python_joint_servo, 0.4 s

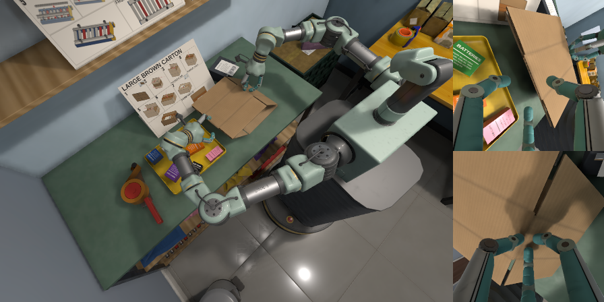R joints 94 7 -89 75 -102 85 -50, 536 109 953, -1 38 -92, 4 -92 -38, 19, tips 0 -17 146, 15 9 146, -16 9 147. L joints 72 81 -72 90 -70 79 -91, 476 394 959, 29 -71 -65, 24 -60 76, 68, tips 0 42 146, 37 -21 146, -37 -21 146. Torso joints 308. Base. Camera 10 579 1782, 35 -21 -91, -60 -80 -5
right.servo_j([1.643, 0.118, -1.553, 1.307, -1.779, 1.488, -0.873])
right.gripper.move(0.019)
right.move_thumb(0.000, -0.017, 0.146)
right.move_index(0.015, 0.009, 0.146)
right.move_middle(-0.016, 0.009, 0.147)
left.servo_j([1.251, 1.411, -1.251, 1.573, -1.221, 1.378, -1.593])
left.gripper.move(0.068)
left.move_thumb(0.000, 0.042, 0.146)
left.move_index(0.037, -0.021, 0.146)
left.move_middle(-0.037, -0.021, 0.146)
torso.move(0.308)
base.move(0.000, 0.000, 0.000)

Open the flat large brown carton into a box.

right.servo_j([1.637, 0.144, -1.537, 1.327, -1.769, 1.478, -0.877])
right.gripper.move(0.041)
right.move_thumb(0.000, -0.037, 0.147)
right.move_index(0.026, 0.015, 0.146)
right.move_middle(-0.028, 0.015, 0.146)
left.move_index(0.036, -0.021, 0.146)
left.move_middle(-0.036, -0.021, 0.146)
